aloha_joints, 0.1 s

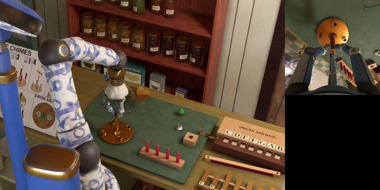R joints -52 32 -68 114 36 58 46, 458 -5 125, 0 1 -100, 19 -98 -1, 11, tips 0 -13 146, 12 6 145, -11 7 145. Torso joints 499. Base. Camera -922 -375 1246, 80 15 -59, 21 -98 4
[-0.916, 0.561, -1.180, 1.997, 0.627, 1.011, 0.806, 0.08, 0.000, -0.013, 0.146, 0.012, 0.006, 0.145, -0.011, 0.007, 0.145, 0.499, 0.000, 0.000, 0.000]

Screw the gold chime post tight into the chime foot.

[-0.977, 0.652, -1.292, 1.998, 0.723, 1.070, 1.197, 0.07, 0.000, 0.008, 0.134, -0.012, -0.007, 0.128, 0.013, -0.010, 0.125, 0.498, 0.000, 0.000, 0.000]
